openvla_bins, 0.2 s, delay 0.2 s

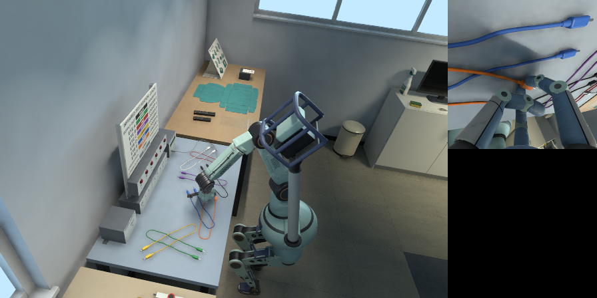R -92 276 1635, -1 48 88, 21 -86 47, 18, tips 0 27 108, 14 6 145, -9 2 143. Base. Camera 1236, 10 -79 -61

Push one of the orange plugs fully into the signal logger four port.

128 128 128 128 128 128 5 128 128 126 128 128 128 128 128 128 128 128 128
